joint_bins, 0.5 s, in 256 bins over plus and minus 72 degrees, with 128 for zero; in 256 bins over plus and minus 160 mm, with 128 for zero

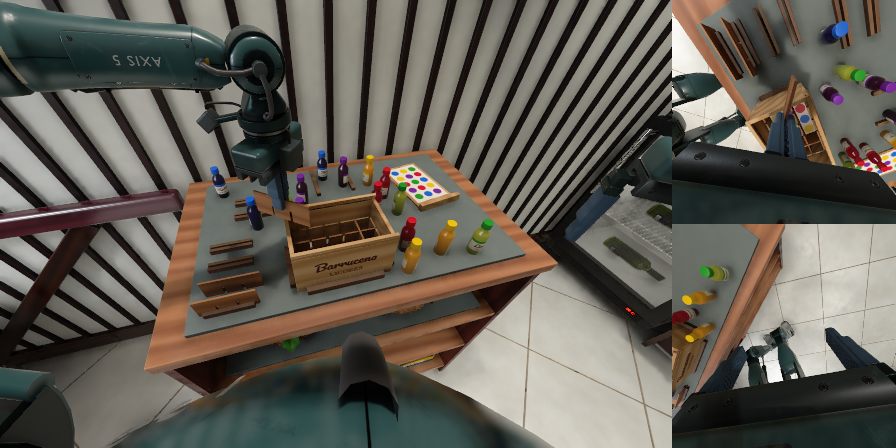R joints 135 77 -114 122 -71 103 -110, 336 -336 231, 0 0 -100, -42 -91 0, 110. L joints 116 35 -108 103 -70 83 -45, 440 132 184, -1 1 -100, 95 -31 -1, 2. Torso joints 386. Base. Head 5 45. Camera 110 7 467, 70 6 -71, 9 -100 0

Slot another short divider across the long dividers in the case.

128 128 128 128 128 128 128 255 122 108 134 113 128 129 100 1 128 128 128 128 128 128
